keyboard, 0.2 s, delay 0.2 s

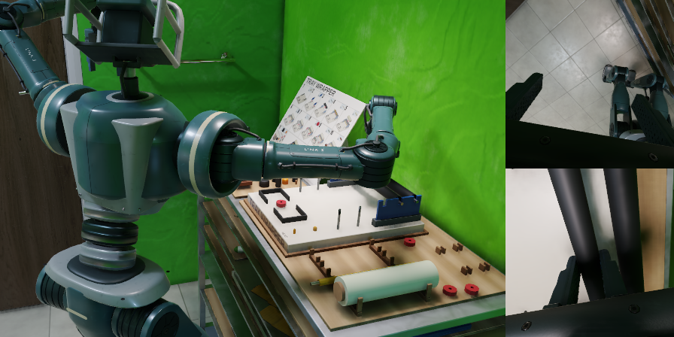R 344 540 1268, 0 100 0, 95 0 32, 25. L -447 312 1570, 0 100 0, 86 0 -51, 110. Base. Camera 640, 1 37 93, 100 -3 0

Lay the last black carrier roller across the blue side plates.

R> z15
